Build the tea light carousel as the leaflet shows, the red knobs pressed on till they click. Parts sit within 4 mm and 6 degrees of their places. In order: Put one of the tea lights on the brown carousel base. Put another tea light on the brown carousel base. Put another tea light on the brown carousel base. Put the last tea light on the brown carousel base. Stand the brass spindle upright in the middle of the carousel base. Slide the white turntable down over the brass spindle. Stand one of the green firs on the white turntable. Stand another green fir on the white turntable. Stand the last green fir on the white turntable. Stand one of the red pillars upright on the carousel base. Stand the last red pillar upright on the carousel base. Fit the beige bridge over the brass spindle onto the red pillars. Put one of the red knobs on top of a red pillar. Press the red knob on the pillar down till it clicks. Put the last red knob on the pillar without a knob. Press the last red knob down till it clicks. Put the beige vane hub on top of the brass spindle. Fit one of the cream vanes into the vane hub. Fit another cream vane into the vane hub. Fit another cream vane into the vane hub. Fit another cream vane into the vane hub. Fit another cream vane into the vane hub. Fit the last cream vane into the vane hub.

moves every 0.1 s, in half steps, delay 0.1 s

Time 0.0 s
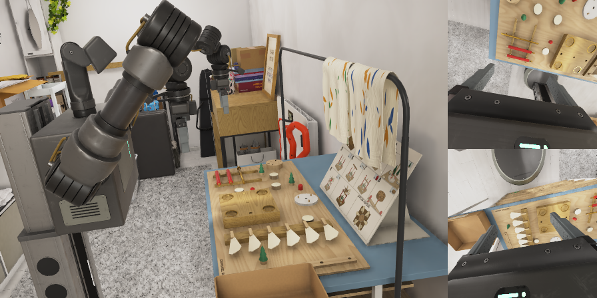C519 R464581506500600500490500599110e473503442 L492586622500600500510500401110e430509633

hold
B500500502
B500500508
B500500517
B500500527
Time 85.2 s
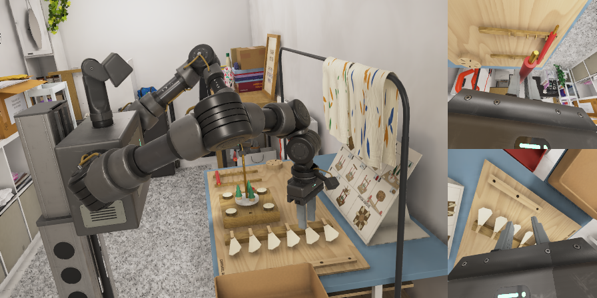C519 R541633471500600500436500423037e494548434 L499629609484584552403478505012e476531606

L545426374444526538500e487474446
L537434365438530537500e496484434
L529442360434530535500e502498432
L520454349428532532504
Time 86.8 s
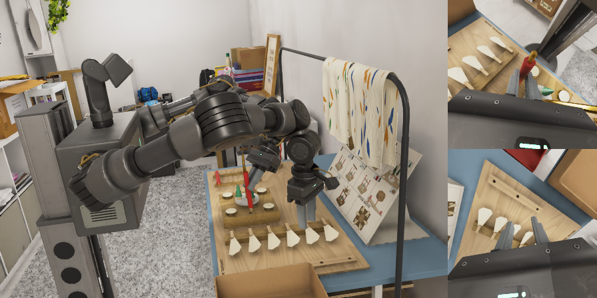C519 R541634471500600500436500423037e494548434 L505632530442571459443500582014e493563600

L500500500
hold
hold
hold
L500502500
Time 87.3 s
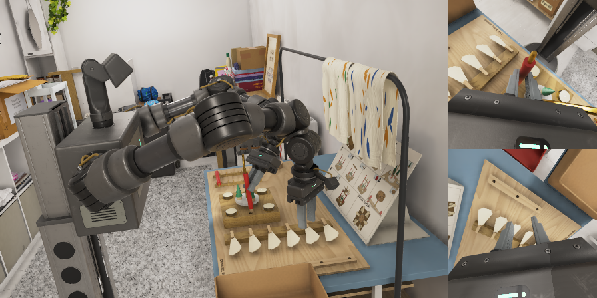C519 R541634471500600500436500423037e494548434 L505632530443571460442500582014e493563599

L500506500498500501500
L501510502
L500500500500500500500
hold
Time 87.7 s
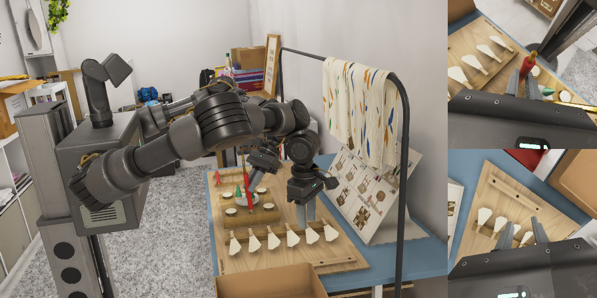C519 R541633471500600500436500423037e494548434 L505633530442571459442500582014e493564599

L500500500
hold
hold
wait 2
L499498503
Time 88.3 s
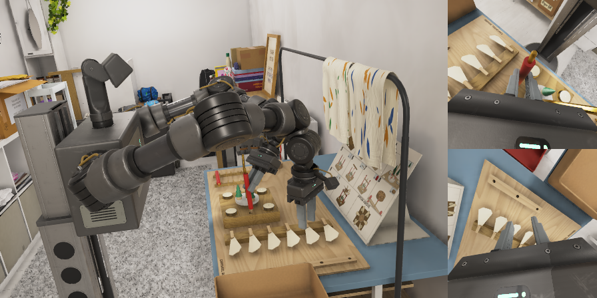C519 R541633471500600500436500423037e494548434 L505633530442571460442500582014e493564599

L499496503
hold
hold
hold
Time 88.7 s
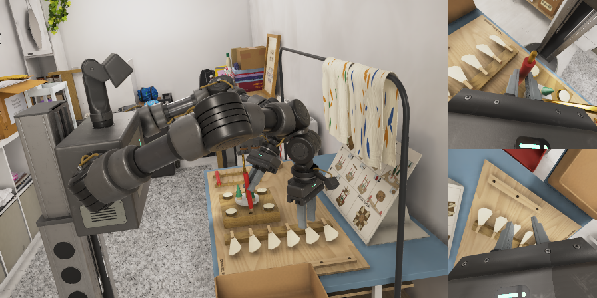C519 R541634471500600500436500423037e494548434 L505632531442571460442500582014e492563600

hold
L498504501498500501500
L497508499497500502500
L499512498
L499514498
L500500500
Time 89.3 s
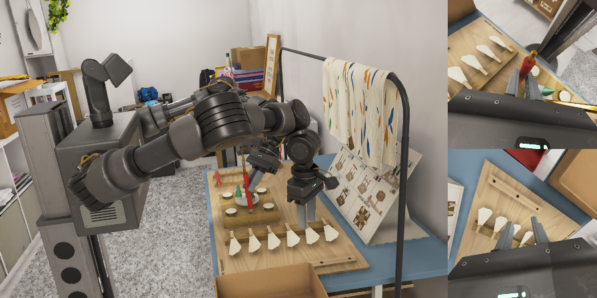C519 R541633471500600500436500423037e494548434 L505633531442570459442500582014e493564600

L500500500502500499490
hold
L500500500500500500500
hold
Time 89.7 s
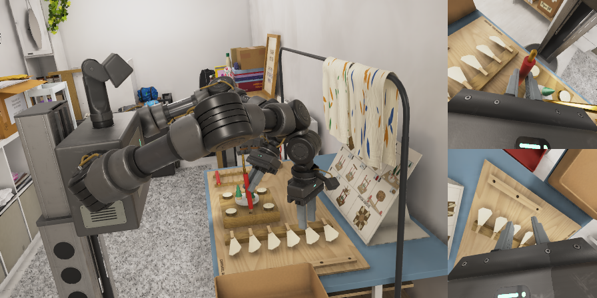C519 R541634471500600500436500423037e494548434 L505633531442570459442500582014e493564600

hold
L499498498
L499496498
L499494498
hold
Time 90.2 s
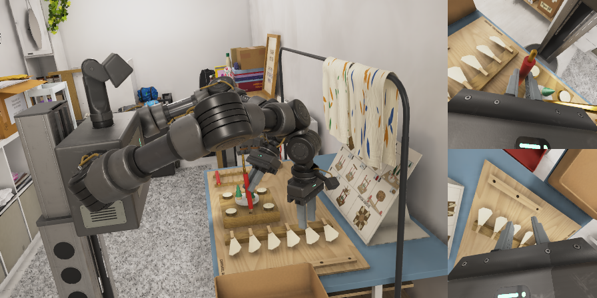C519 R541634471500600500436500423037e494548434 L505632531442570459442500582014e493564600

hold
hold
hold
L501498502495500508500
L504498502491500513500
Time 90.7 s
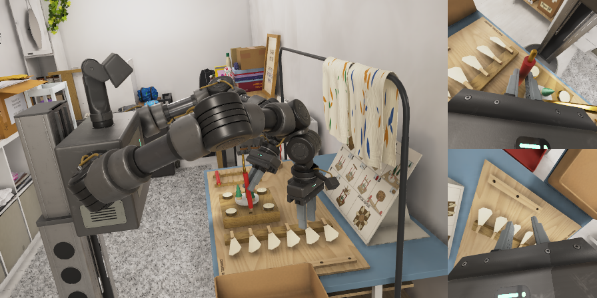C519 R541633471500600500436500423037e494548434 L505632531441569458442500582014e493564600

L504498502
L501500502
L498504501
L498508501
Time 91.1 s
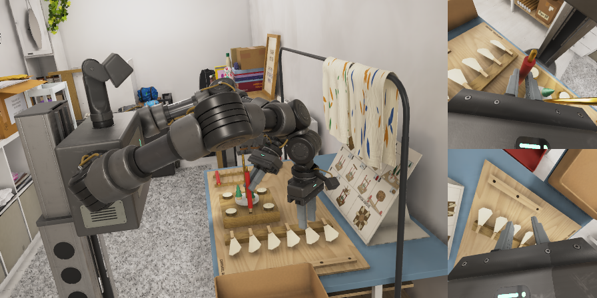C519 R541634471500600500436500423037e494548434 L505632531438565456442500582014e493565600

L500512500
L500512500
L500514500
L500512500
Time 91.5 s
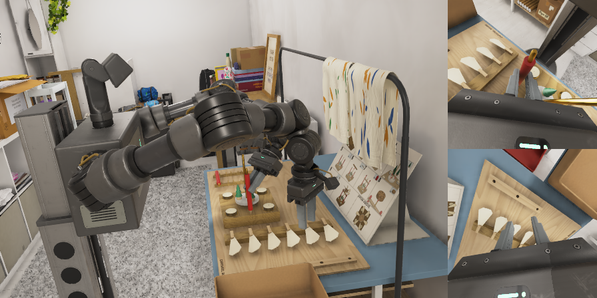C519 R541634471500600500436500423037e494548434 L505634531438565456442500582014e493567600

L500512500
L500510500
L500508500
hold
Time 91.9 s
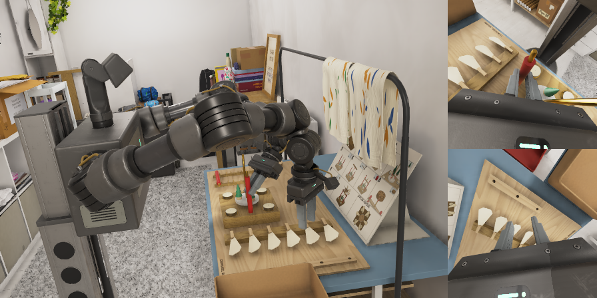C519 R541634471500600500436500423037e494548434 L505636531438565456442500582014e494568599

hold
hold
L500500500500500500514
hold
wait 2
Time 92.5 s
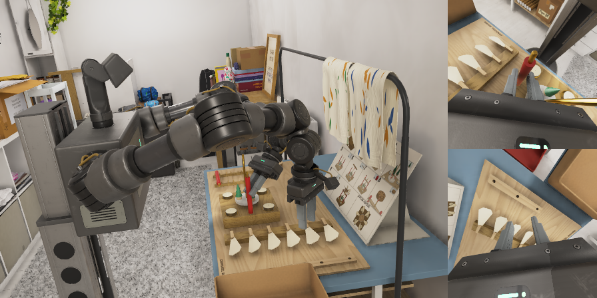C519 R541634471500600500436500423037e494548434 L505636531438565456442500582028e494568599

L506492506
L516480514
L529468527502500499500
L540462543506498498500
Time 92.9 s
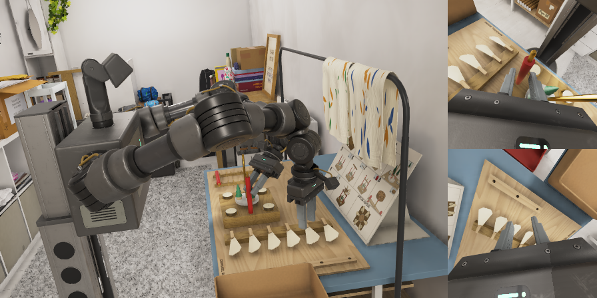C519 R541634471500600500436500423037e494548434 L507634532438565456442500582028e493565598

L542462570519494497500
L540468603536488493500
L526480626551484491500
L510490638561480487500
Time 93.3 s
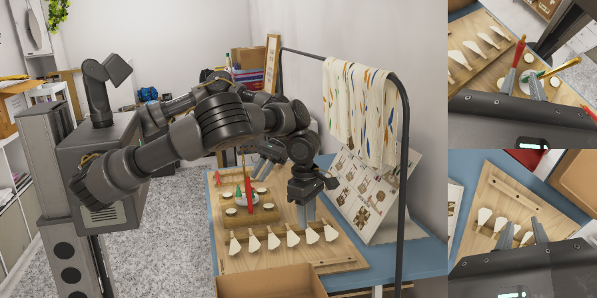C519 R541634471500600500436500423037e494548434 L515628548442573464438489577028e490553596

L494500644565476482503
L481506645567474479500
L466512643568472476504
L454516639568470473500
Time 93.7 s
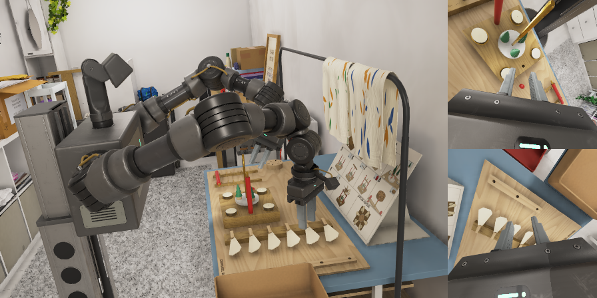C519 R541634471500600500436500423037e494548434 L513628575455589490424468556032e483542605

L442522632566468470500e461464577
L433526626564468466500e461468570
L425530617560470464500
L420532608556472462500
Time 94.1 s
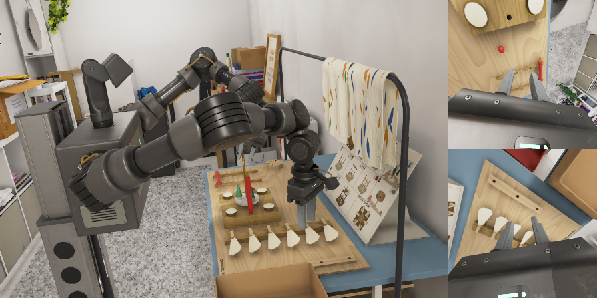C519 R541634471500600500436500423037e494548434 L504631597470594518410466528032e478537616

L413540598552474462500
L410548589546476461500
L414556574540478465500e522530493
L427562554529484472500
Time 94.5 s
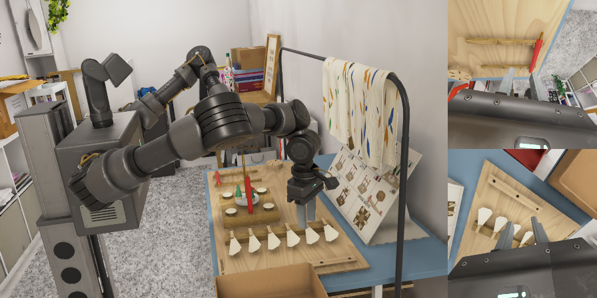C519 R541633471500600500436500423037e494548434 L485640618489587549401488499032e476539624

L451562534520490483500
L474552514511494491500
L492534505
hold
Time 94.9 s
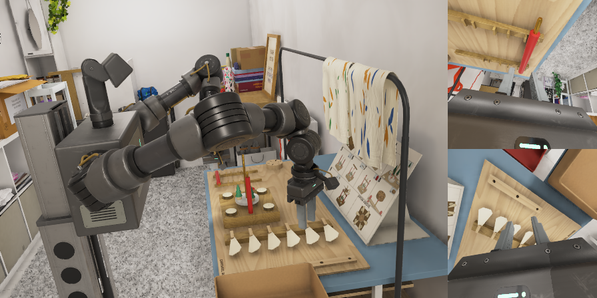C519 R541634471500600500436500423037e494548434 L477651624495581559400500491032e483548620

hold
hold
L499500498
L500504500
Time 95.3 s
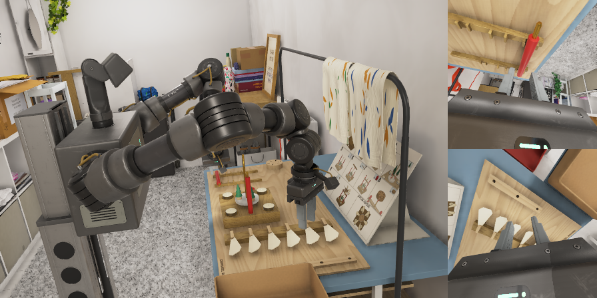C519 R541633471500600500436500423037e494548434 L476652624495581559400500491032e483548620

L500516500
L500530500
L499540498
L500538500
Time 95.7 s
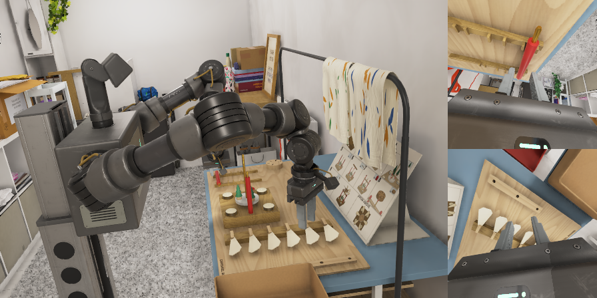C519 R541633471500600500436500423037e494548434 L476656624495581559400500491032e485553619

L500526500
hold
hold
L499498498500502500476
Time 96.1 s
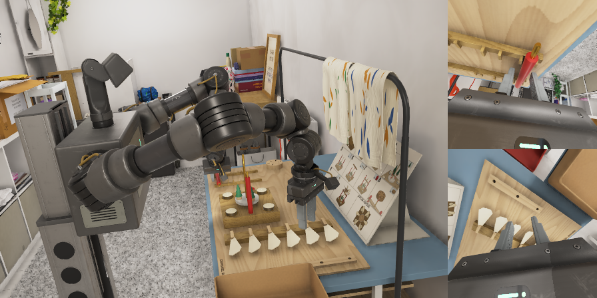C519 R541634471500600500436500423037e494548434 L476660624495581559400500491032e487557619

hold
L500500500
hold
hold
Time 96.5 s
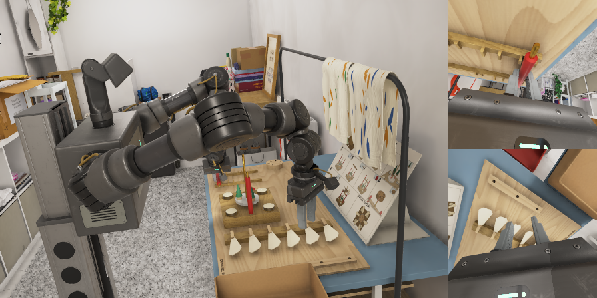C519 R541634471500600500436500423037e494548434 L476660624495581559400500492015e487557619

hold
hold
L498500501
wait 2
R505512497500484500500 L500478500
R512528492500466500504 L503456493494498499500
R520554487500438500500 L516432466471496492500e438412556
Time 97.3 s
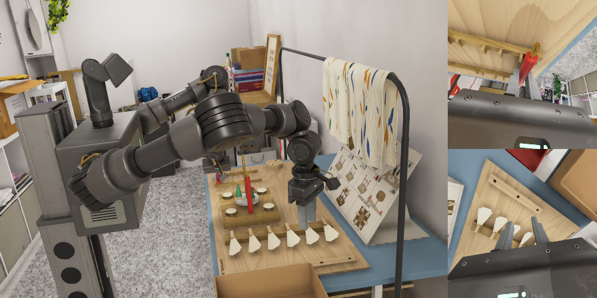C519 R542636471500600500444500417037e495549434 L477656624495581558400500491014e485553620

R526570486500420500505e520546506 L531422433447494484500
R530584483500412500500e524560504 L545420403424492477500
R528586484502418499500e523566502 L553426383408490476500e381490666
R520572490501444497500e517554501 L560436374401488475500e393546666
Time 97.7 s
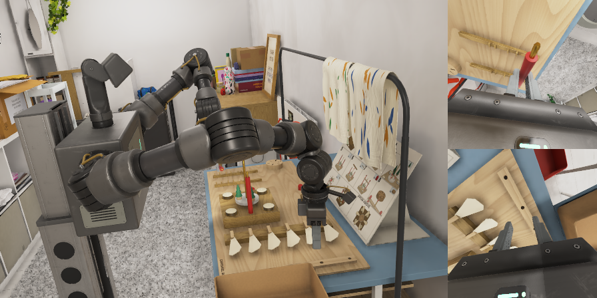C519 R548651467499600500495500400042e499559436 L484642607505598518402508484014e465539642

R511554495499470498500e511542498 L562440375399488476500e407578645
R504528500499488498500e506524498 L560444374399488479500e425594617
L557448378400490481500e445608592
L554462385402490484500e464618570
